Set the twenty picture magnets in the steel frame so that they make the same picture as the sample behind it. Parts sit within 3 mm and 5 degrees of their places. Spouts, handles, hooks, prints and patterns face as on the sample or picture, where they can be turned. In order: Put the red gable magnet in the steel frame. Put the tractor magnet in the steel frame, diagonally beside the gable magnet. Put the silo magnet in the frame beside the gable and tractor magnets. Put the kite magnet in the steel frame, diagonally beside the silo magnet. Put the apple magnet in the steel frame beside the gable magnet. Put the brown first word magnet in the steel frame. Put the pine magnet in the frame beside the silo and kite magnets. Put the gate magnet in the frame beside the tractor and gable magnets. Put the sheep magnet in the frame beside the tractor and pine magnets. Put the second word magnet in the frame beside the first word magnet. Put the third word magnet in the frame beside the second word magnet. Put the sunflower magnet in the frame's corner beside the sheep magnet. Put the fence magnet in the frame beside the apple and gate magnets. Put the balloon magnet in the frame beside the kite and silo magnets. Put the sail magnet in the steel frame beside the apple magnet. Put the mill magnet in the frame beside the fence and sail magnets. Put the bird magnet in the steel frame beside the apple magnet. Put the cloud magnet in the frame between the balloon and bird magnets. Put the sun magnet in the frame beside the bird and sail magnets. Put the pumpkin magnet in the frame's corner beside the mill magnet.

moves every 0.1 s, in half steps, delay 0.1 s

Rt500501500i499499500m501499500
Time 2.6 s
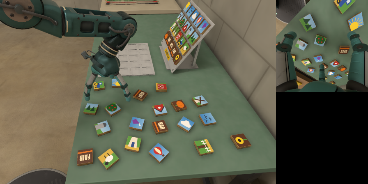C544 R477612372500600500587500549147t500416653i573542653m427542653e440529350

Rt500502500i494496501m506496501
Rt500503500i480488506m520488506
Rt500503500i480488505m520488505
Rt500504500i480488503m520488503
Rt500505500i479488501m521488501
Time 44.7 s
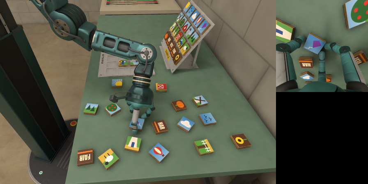C544 R505634357499600497525503597045t500440653i515508651m485508651e449556389

Rt500507500
Rt500507500
Rt500507500
Rt500507500
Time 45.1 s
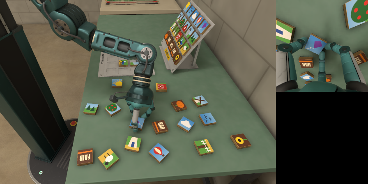C544 R505634357499600497525503597041t500448654i515509651m485509651e449556389

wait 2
R500492500
R500482500499502498500
R499474503499504498500
R500468508499508498500
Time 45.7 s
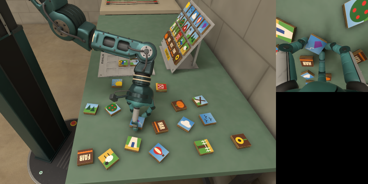C544 R505632357500600497526503597041t500448654i515509651m485509651e448556390

R505468522499520496500
R509476535498536494500
R518486551500554492500
R524494564501568491500
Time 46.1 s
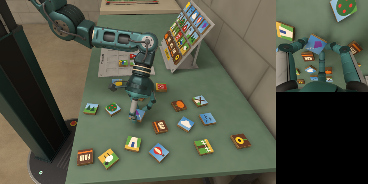C544 R506625362502600495541503591041t500448654i515509651m485509651e448556391

R528498569503574491500
R531500568505578490500
R533498567509580489500
R533496567509580487500
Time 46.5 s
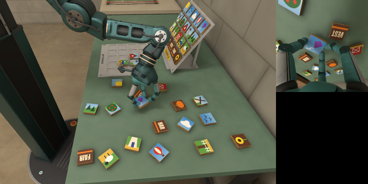C544 R513625378508600495586496550041t500448654i515509651m485509651e462548395

R531496568510580486500
R530498570513580488500
R528498571515580489500
R526498571515578489500
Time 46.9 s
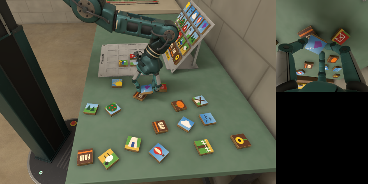C544 R519624392514599495599486499041t500448654i515509651m485509651e466544396

R520500571517578493500
R512502574516580497500
R502504575515580502500
R494506575513580502500
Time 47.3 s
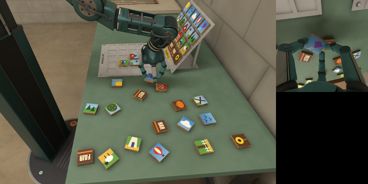C544 R524624408515599496580485442041t500448654i515509651m485509651e466544399

R485508572511580503500
R476510566511576503500
R477512553507562502500
R478514538503548503500
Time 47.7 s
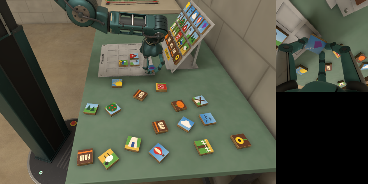C544 R520626424510599497533493406041t500448654i515509651m485509651e457551403

R486512523503530503500
R493508511501514504500
R499504503501506502500
hold
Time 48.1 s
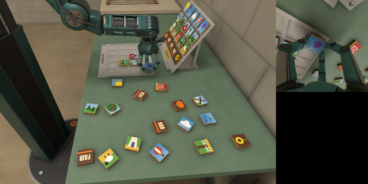C544 R517628430506600496509495401041t500448654i515509651m485509651e452555405

hold
hold
R498506501
R498514501501500502500
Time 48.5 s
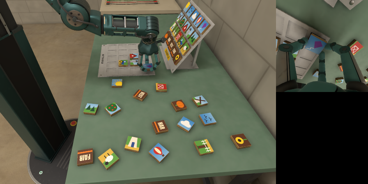C544 R517628430506600496508496400041t500448654i515509651m485509651e451555405

R498514501
R500510500
hold
R497502499
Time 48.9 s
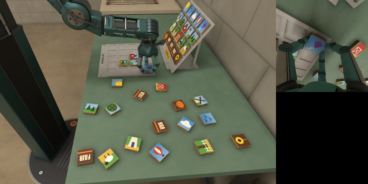C544 R516631430505600496508496400041t500448654i515509651m485509651e452554405

hold
hold
hold
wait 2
Rt500494500
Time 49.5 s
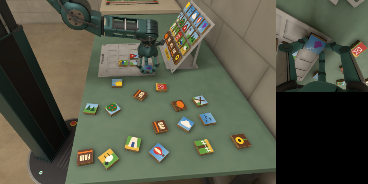C544 R516631430505600497508496400041t500448654i515509651m485509651e452554405

hold
Rt500494500
Rt500494500
Rt500494500
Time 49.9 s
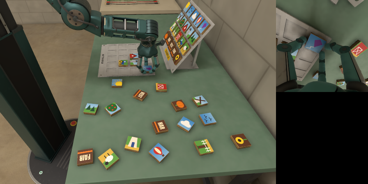C544 R516631430505600496508496400045t500441654i515509651m485508651e452554405

Rt500494499
Rt500494499
Rt500494499
Rt500498500
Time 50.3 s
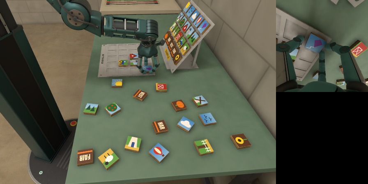C544 R516631430505600496508496400050t500434653i515509651m485508651e452554405

Rt500501500
Rt500503500
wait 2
R501492497
R500482494
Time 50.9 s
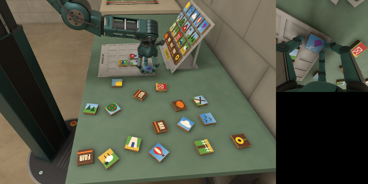C544 R516631430505600496508496400049t500435653i515509651m485508651e452554405

R498472492500502500500
R493466490
R482468476500508500500
R471476459501514502500
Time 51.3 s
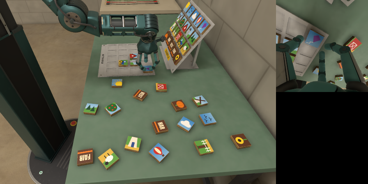C544 R515625427505600496507496400049t500435653i515508651m485508651e450556404

R457486436503522501500
R447496418503528501500
R440500408503532501500
R437500406503534501500
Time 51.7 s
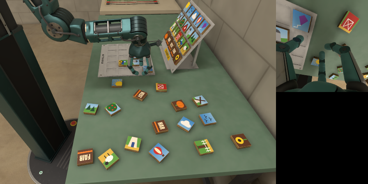C544 R503622409504600498485498401049t500435653i515508651m486508651e433563397

R437502404501538502500
R439502406501540502500
R439502404501542502500
R439504404501544502500
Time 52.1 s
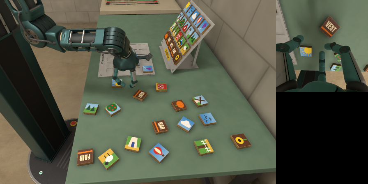C544 R491622391503600499460500408049t500435653i515508651m486508651e421566395

R439508406501546504500
R443512411501544504500
R454516426501538502500
R464518444499530503500
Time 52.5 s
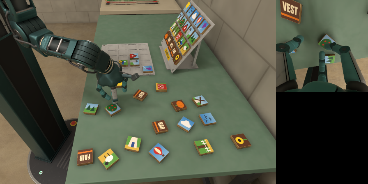C544 R478624371501600501432501427049t500435653i515508651m486508651e412567395

R479516465499520503500
R490512482498510501500
hold
hold
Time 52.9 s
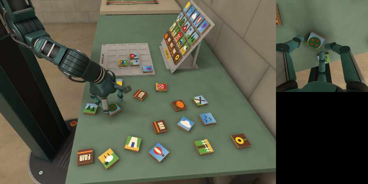C544 R474627364500600500423500436049t500435653i515508651m486508651e410567396

R500500500
hold
R500502500
R501514502
R501526502
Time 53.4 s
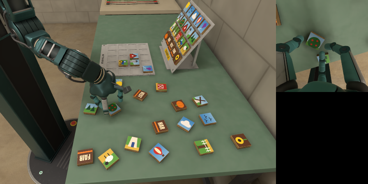C544 R474628364500600500423500436049t500435653i515508651m486508651e410567396

R501528502
R500522500
R500512500
hold
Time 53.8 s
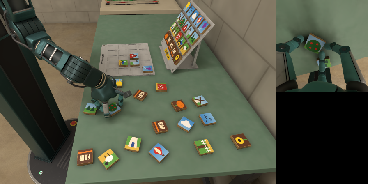C544 R474633365500600500423500436049t500435653i515508651m486508651e410567396

hold
Rt500507501
hold
Rt500507501
Rt500507500
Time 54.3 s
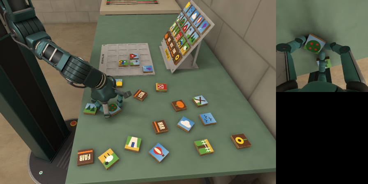C544 R474633365500600500423500436045t500441654i515508651m486508651e410567396

Rt500507500
Rt500507500
Rt500507500
Rt500507500
hold
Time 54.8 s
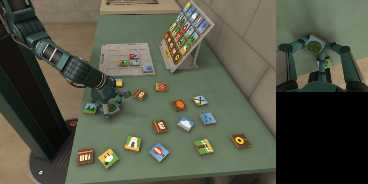C544 R474633365500600500423500436041t500447654i515509651m485509651e410567396

hold
R500490500
R500478500
R500466506500498500500
R502460514500496500500
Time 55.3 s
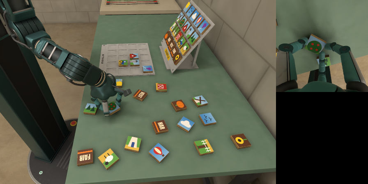C544 R474630365500600500423500436041t500448654i515509651m485509651e410567396

R508462533498490501500
R513470557498480501500
R518484585497470499500
R522496606496464499500
